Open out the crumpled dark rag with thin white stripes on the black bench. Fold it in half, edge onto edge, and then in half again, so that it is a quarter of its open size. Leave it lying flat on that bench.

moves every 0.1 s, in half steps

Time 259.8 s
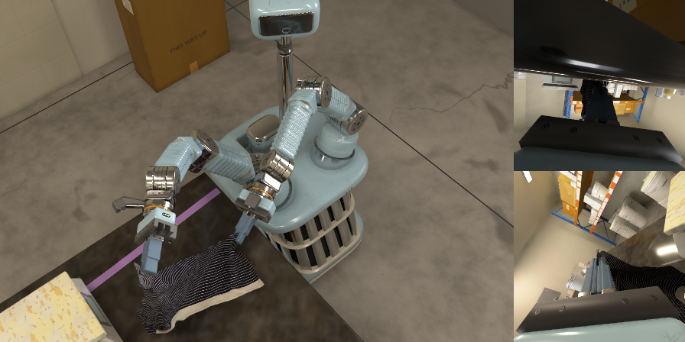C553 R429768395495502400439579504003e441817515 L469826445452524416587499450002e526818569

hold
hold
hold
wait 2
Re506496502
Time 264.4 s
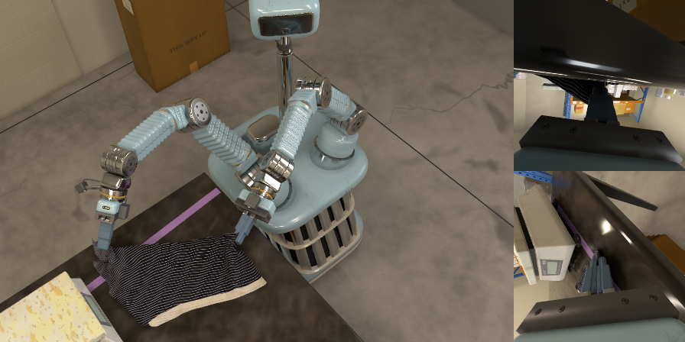C553 R382825443475567430497572570003e434815549 L469826445452524416587499450002e526819569

hold
hold
R502496502500500500515 L502498502500500500520
hold
hold
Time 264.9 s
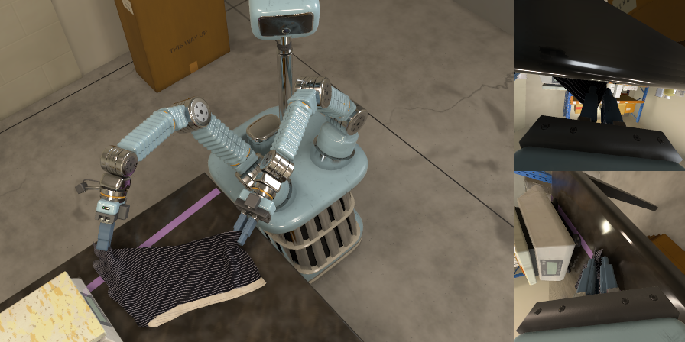C553 R382825443475567430497572570018e434815548 L469826445452525416587499450020e526819569

hold
R502496502500500500517 L500496502500500500521
hold
hold
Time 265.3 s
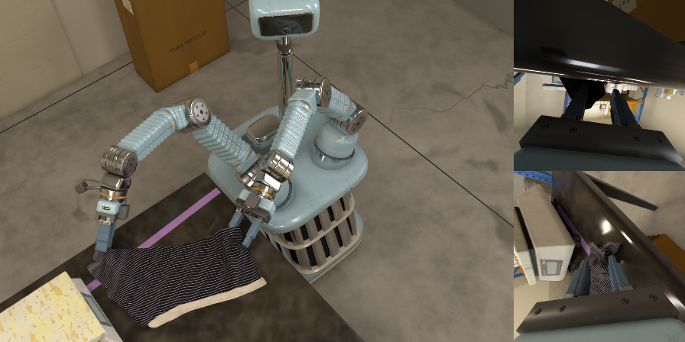C553 R382825443475567430497572570035e434815548 L469826445452525416587499450043e526819569

hold
R504490510500502500508 L508494512500500500512
R511464530 L525482541
R516444547498502498500 L546470566500500500509
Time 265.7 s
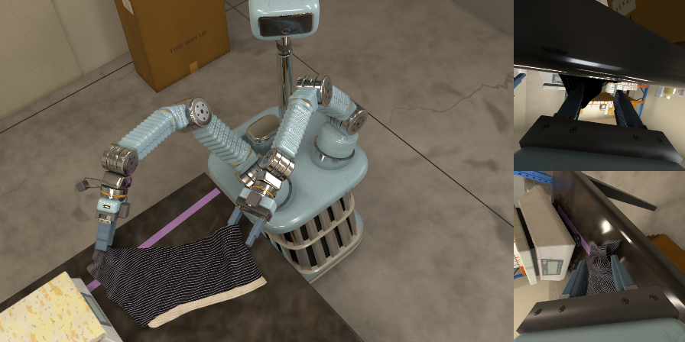C553 R383823445474567431498571570043e435815549 L470825448452525416587499450055e528816572

R515446545496508490500 L566466570500496500500
R511464528495514482500 L578472555502494500507
R506482514493520474500 L593478533504490498500
R504492508491522472503 L605480520504488498507
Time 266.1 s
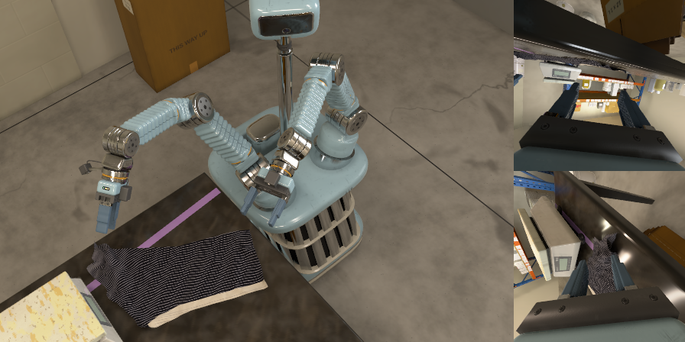C553 R385815451476567430511573567043e437814552 L485820459455525415588500453071e539808584

R502496504491524470500 L610482516504486498500
R502496504493524470500 L612482514504484498507
R502494504493524470500 L612480514504484498500e521488533
R502496506491524472500 L610480514504486498508e519490531
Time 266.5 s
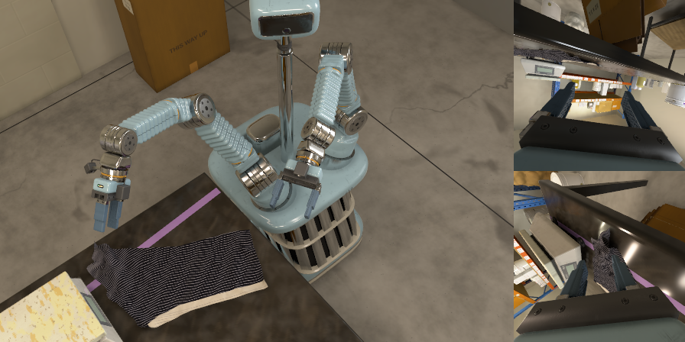C553 R385815452478568430537572559046e438813550 L506817461464528411593500462085e546805591

R502496506491524472500 L612482516506484498500e519492529
R502496506491524470500 L611484518506482498500e517494529
R502494502491524470500 L611486522508480498500e511496528
R502494504491524470500 L609488524510478498500e503496526
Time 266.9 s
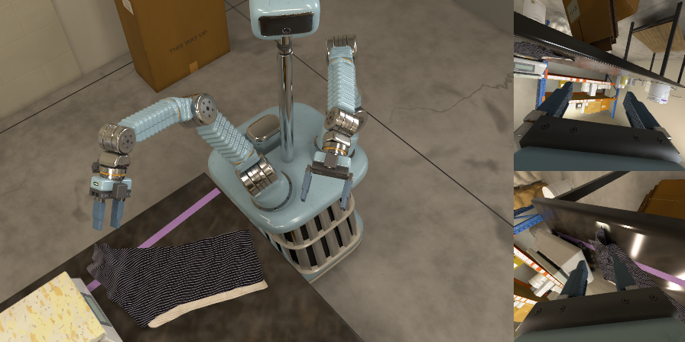C553 R385815452481568429560565547046e439813550 L528814464474532409596500473093e550803597

R502494504491524470500 L611488528512476498500e495498526
R502496506491524470503 L611490532512474498500
R502496504493524470500 L611490534512472498500
R502494504493524472500 L609492534514472498500
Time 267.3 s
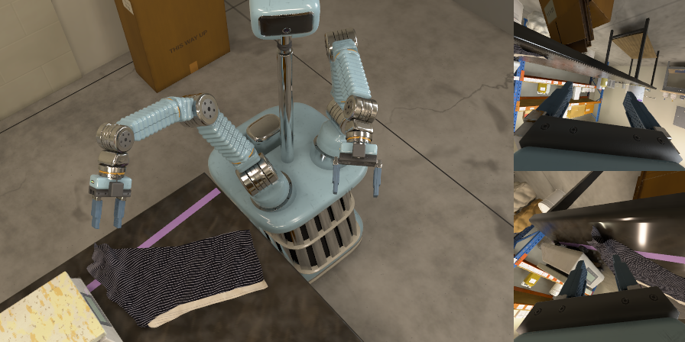C553 R385815453483568429579553532049e440812550 L550812470490539409599501489093e550803602

R502494504491524470500 L611490534514472498500
R502494506491524470500 L599492531512476498500
R502496506491524470500 L561492520508484498500
R502496504491524472500
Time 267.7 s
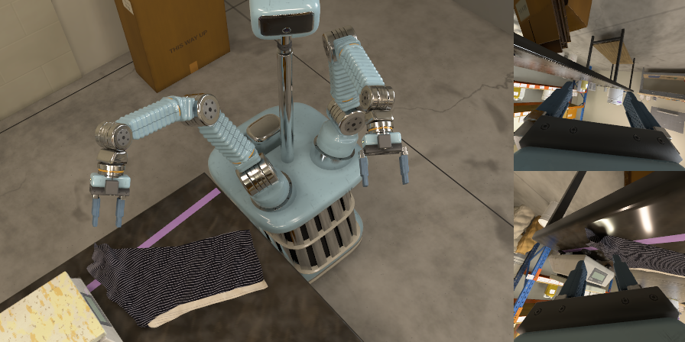C553 R386814453485567427592536515049e441811550 L568811476504547412600501505093e549803603

R502496504491524472500
R502494504491524470500 L500498502
R502494504493524470500
R502494504493524470500
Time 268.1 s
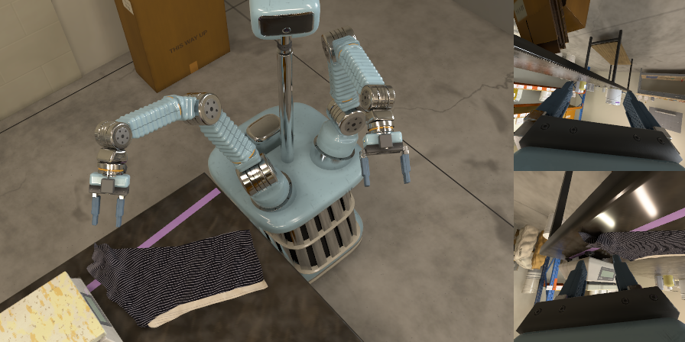C553 R386814454486566426598517497049e442811550 L569811476505547412600500505093e549803603

R502494504491524470500
R502494504491522474500
R502494504495514484500
hold
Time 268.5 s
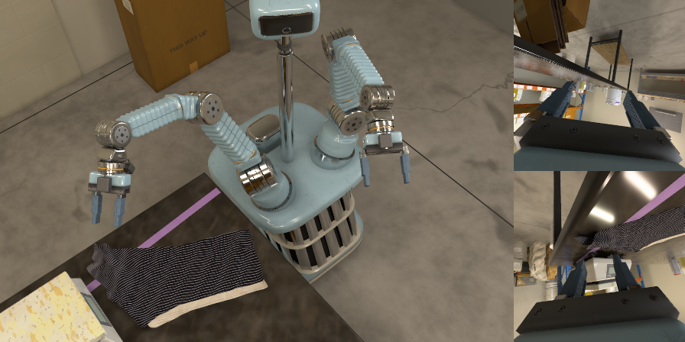C553 R386813454487564425598500482049e444810550 L568811476505547412600500505093e549803603

hold
R487518468500492500500
R474536435500484502500
R471546419500482502500
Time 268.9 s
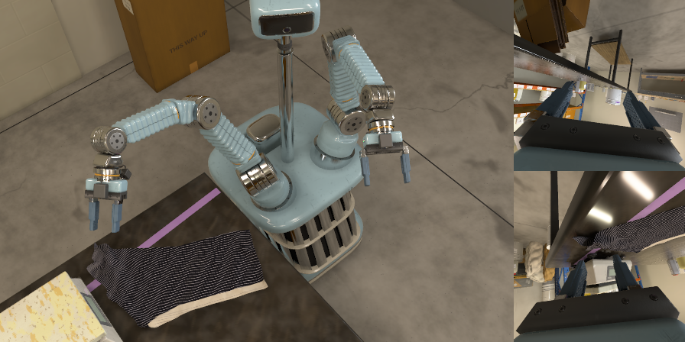C553 R383817448491565424599499487049e441811544 L568811476505547412600500505093e549803603

R474540429498484502500
R482540447498488502500
R487550464500492502500e481514477
R493546484500496502500e492506498
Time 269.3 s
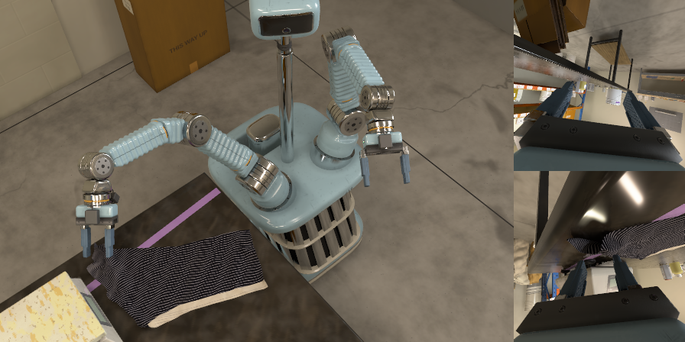C553 R380827436497564424600500496049e435815535 L568811476505547412600500505093e549803603

R496532498e498500506
R500516502e500500508
R500506504e500500504
hold
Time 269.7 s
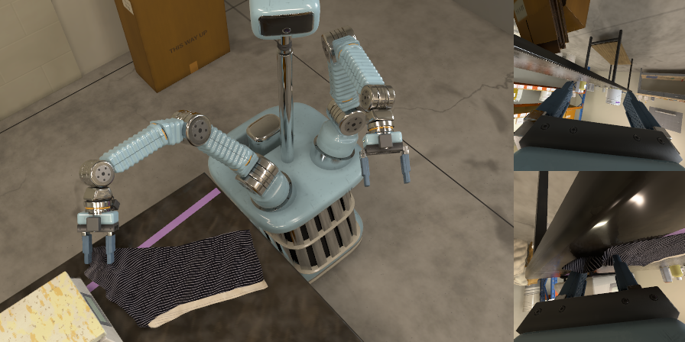C553 R379831436497564423600501497049e435815536 L569811476505547412600500505093e549803603

R500500502
R502500502500500500495
hold
R500500502500500500495
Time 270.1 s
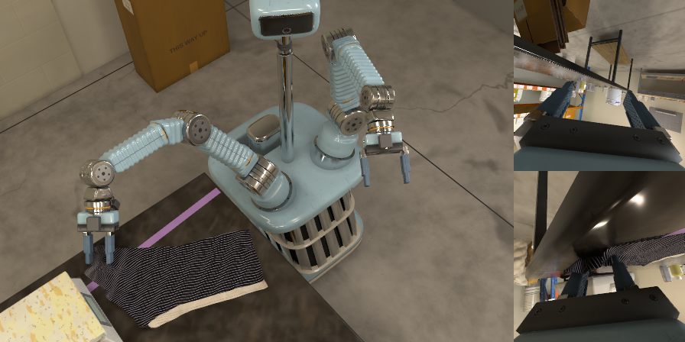C553 R379831436497564423600500497044e435815536 L568811476505547412600500505093e549803603

hold
R500500502502500500495
hold
R502500502502500500495
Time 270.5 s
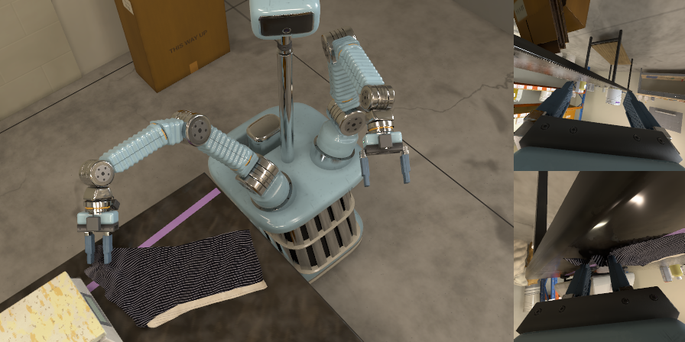C553 R379831436497564423600500497034e434816536 L568811476505547412600500505093e549803603

hold
R500500502500500500496
hold
hold
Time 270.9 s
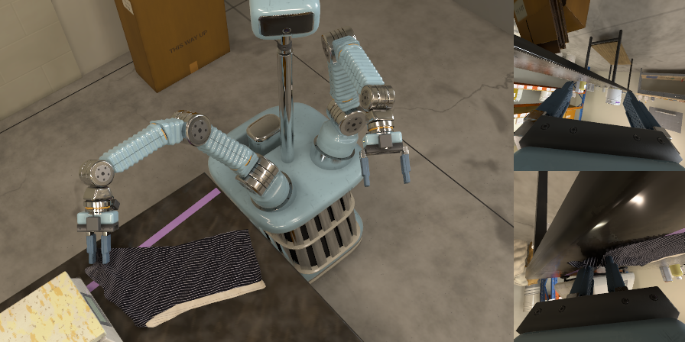C553 R379831436497564423600500497025e434816536 L568811476505547412600500505093e549803603

R502500502502500500495
hold
R502500500500500500495
hold
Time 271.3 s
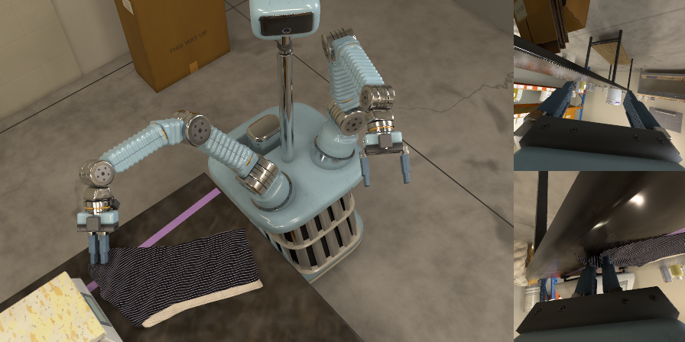C553 R379831436497564423600500497015e435815536 L568811476505547412600500505093e549803603

R500500502500500500495
hold
R502500502502500500497
hold
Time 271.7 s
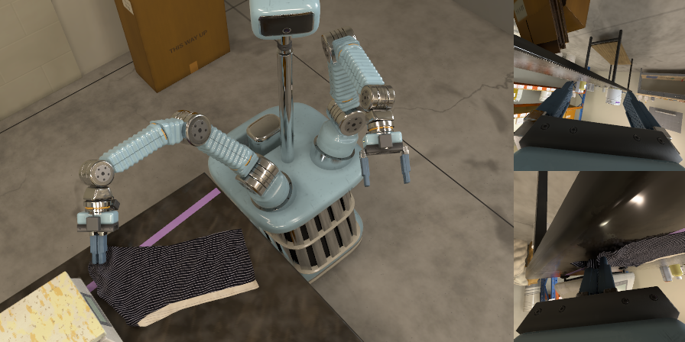C553 R379831436497564423600500497006e434816536 L568811476505547412600500505093e549803603

R502500502502500500497
R502500502500500500500
hold
hold
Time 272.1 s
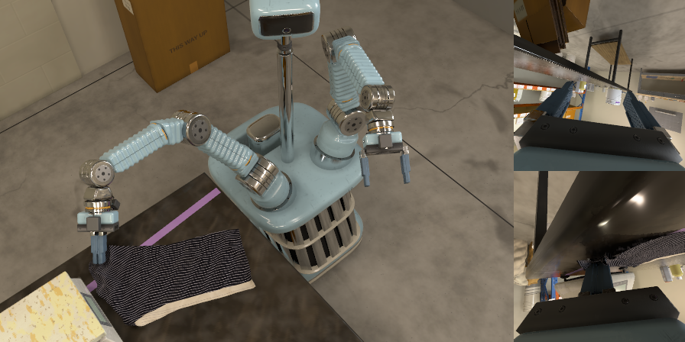C553 R379831436497564423600500497003e435815536 L568811476505547412600500505093e549803603

R502494502
R512460502498498500504
R524418505494498500500
R538394507490498502500
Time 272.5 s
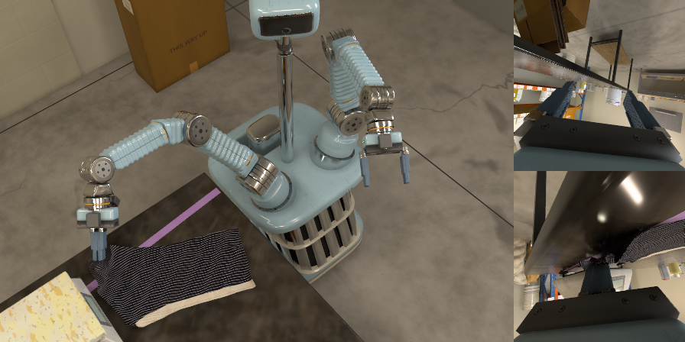C553 R381824436498563422600500497003e436815535 L568811476505547412600500505093e549803603

R546396508490498502500
R558406508492496504500
R568414508494496506500
R580426511496496510500
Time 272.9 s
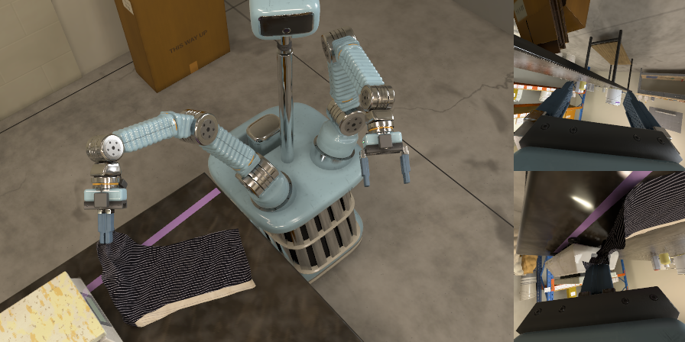C553 R391806437497558419600503499003e441812534 L568811476505547412600500505093e549803603

R588438511500498510500
R596450513504498512500
R602462511508496514500
R606474512509496516500
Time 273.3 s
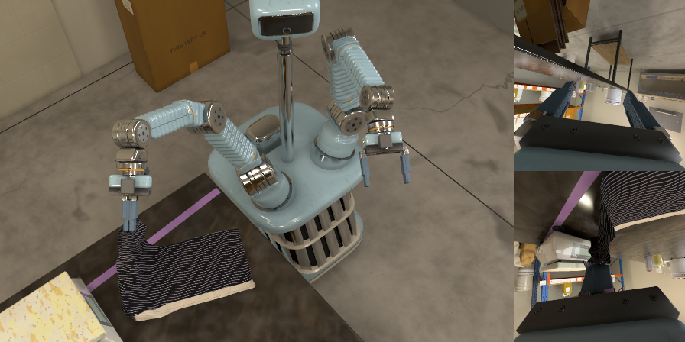C553 R409796439493560420599511500003e447809540 L568811476505547412600500505093e549803603

R608486512509496516500
R608500514507498516500
R608510514503498516500
R604524511501496516500
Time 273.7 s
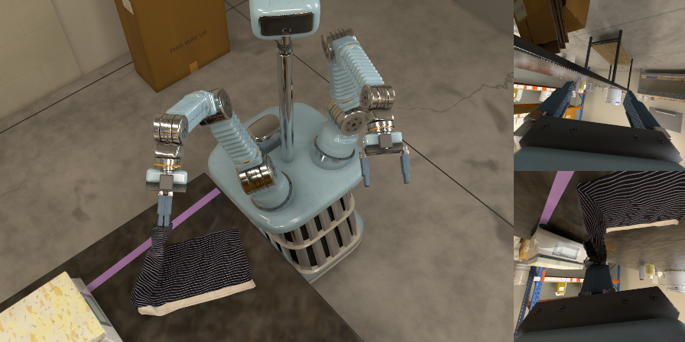C553 R430796441487562423597523502003e452807549 L568811476505547412600500505093e549803603

R598536511501496516500
R590550513501496516500
R584558513499496516500
R566562510499496516500
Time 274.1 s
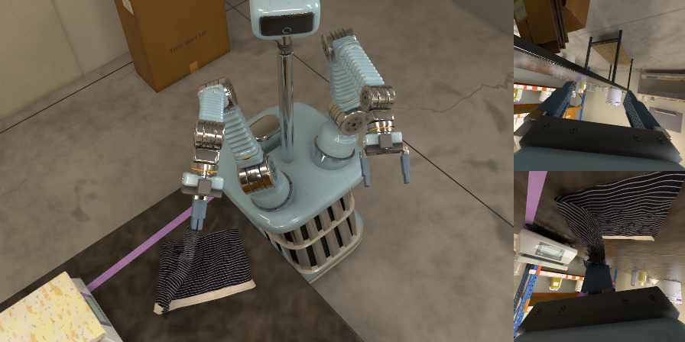C553 R448805443481561423594534504003e456807559 L569812476505547412600500505093e549803603

R554562508500496514500
R538562507500498512500
R528562507500498512500
R522562505500498512500
